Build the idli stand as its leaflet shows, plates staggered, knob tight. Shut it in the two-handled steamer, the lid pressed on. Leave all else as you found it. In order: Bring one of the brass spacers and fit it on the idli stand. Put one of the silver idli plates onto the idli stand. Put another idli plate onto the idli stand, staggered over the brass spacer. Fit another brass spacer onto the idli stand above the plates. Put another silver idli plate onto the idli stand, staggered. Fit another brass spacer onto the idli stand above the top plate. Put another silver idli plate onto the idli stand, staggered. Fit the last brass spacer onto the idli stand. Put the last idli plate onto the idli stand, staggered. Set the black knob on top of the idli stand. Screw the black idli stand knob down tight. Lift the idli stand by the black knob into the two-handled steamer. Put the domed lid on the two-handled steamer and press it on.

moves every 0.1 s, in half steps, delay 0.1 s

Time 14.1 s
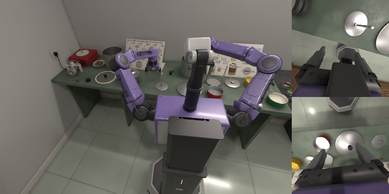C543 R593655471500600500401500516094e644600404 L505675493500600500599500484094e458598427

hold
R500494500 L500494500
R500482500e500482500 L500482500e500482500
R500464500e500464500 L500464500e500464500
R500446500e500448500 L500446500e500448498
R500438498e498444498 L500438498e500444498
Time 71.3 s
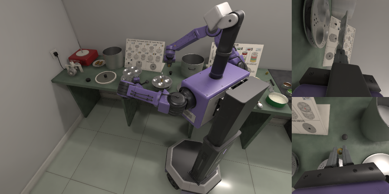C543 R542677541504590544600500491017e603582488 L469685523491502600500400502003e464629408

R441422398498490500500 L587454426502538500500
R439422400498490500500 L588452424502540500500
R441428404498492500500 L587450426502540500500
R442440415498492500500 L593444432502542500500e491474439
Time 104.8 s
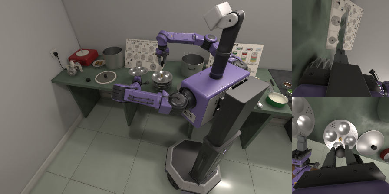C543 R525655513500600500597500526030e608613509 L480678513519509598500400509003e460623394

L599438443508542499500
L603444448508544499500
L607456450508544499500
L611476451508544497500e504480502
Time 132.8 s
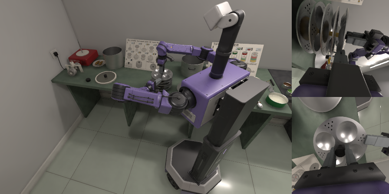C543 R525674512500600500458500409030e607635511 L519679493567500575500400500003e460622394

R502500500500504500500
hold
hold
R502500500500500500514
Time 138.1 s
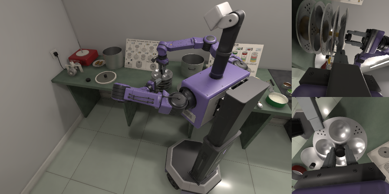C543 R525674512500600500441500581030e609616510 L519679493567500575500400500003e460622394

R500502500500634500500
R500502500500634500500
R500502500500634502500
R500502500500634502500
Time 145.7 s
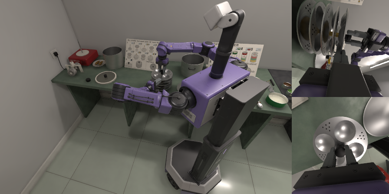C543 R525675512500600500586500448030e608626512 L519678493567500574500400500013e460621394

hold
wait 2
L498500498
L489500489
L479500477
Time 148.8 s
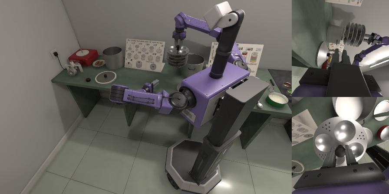C543 R562635543500600500586499448030e635604511 L514679487567500574500400501013e459620388

R593458551
R597464550
R599474548
R601482546
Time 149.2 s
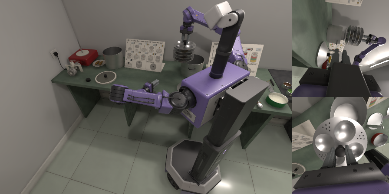C543 R577629552500600500586500448030e643601509 L514679487567501574500400501013e459620388

R602492544
R600502542
R592514539
R577522533
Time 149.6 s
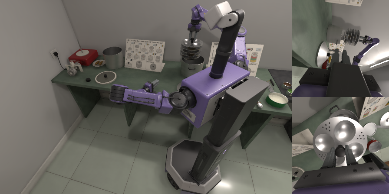C543 R594630560500600500586500448030e653602508 L514679487567501574500400501013e459620388

R550516522
hold
hold
hold
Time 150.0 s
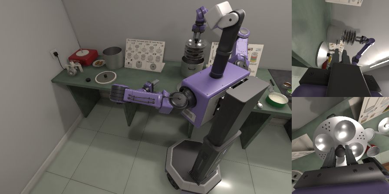C543 R603634564500600500585500448030e659604507 L514679487567501574500400501013e459620388

hold
hold
hold
R500490496
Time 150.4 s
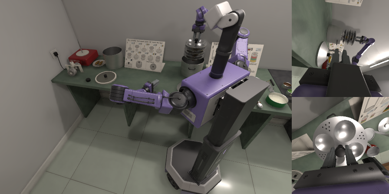C543 R603634564500600500585500448030e659604507 L514679487567501575500400501013e459620388

R499488494
hold
R501488494
hold
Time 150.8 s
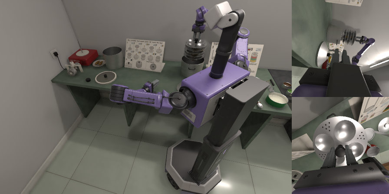C543 R603633564500600500585500448030e659604507 L514679487567501575500400501013e459620388

hold
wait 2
R499500494500500500500
R497512494498500502500e504520504
R499528494e507526507
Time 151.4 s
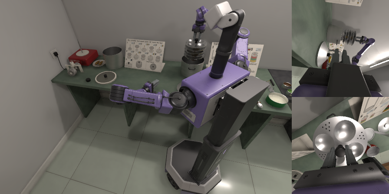C543 R603633564500600500585500448030e659605507 L514679487567501574500400501013e459620388

R498536496e507524505
R500538496
R500538496
R498542496
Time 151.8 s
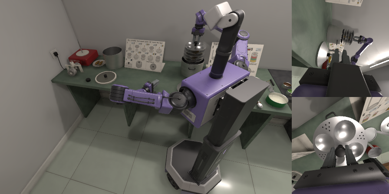C543 R603641564499600499585500448030e661609508 L514679487567501575500400501013e459620388

R498548496
R500558496
R500564496
R500568496
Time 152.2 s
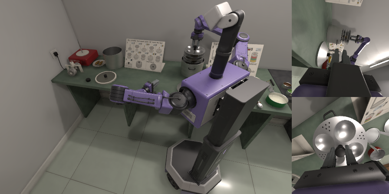C543 R602650564499600499585500448030e663614508 L514679487567501575500400501013e459620388

R500568496
R500566496
R500562496
R500548496
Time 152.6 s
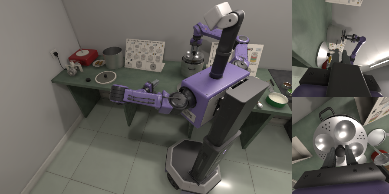C543 R602662564499600499585500448030e665619508 L514679487567501575500400501013e459620388

R500530496
R500516496
R500510496
hold
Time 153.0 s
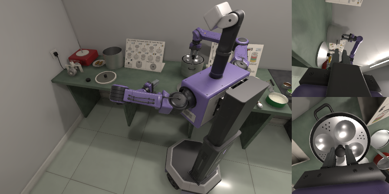C543 R603672564499600499585500448030e666622508 L514679487567501575500400501013e459620388

hold
hold
R500502496500500500520
hold
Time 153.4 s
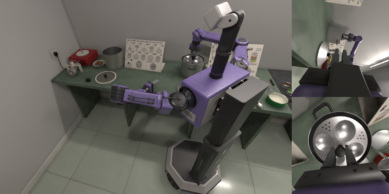C543 R602674563499600499586500448030e666622508 L514679487567501575500400501013e459620388

hold
hold
hold
hold
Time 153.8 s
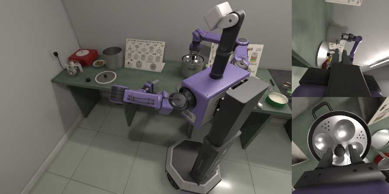C543 R602674563499600499585500448050e666623508 L514679487567500574500400500013e459620388

R500496500
R500474500
R500450498
R499434490500502496500
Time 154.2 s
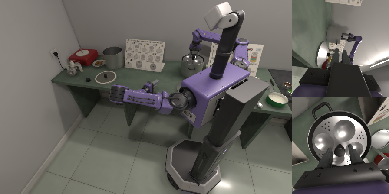C543 R603673563499600499586500448050e666622508 L514679487567500574500400500013e459620388

R499434474503504494500
R497458439507506491500
R493486407510508487500
R485512385512508485500
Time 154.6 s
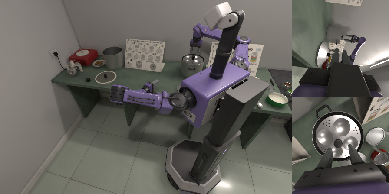C543 R602662559502600501584499447050e667618507 L514679487567500574500400500013e459620388

R478524379512508485500
R472532380514508486500
R465536383514510486500e495508505
R459542386514510486500e474508517
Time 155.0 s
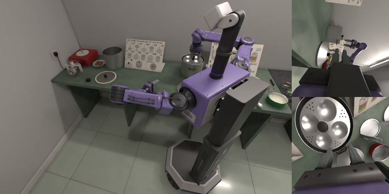C543 R599665539511599508582496442050e671619505 L514679487567500574500400500013e459620388

R455546388516510486500
R452550392518510486500
R454552394518510486500
R458558396520512486500
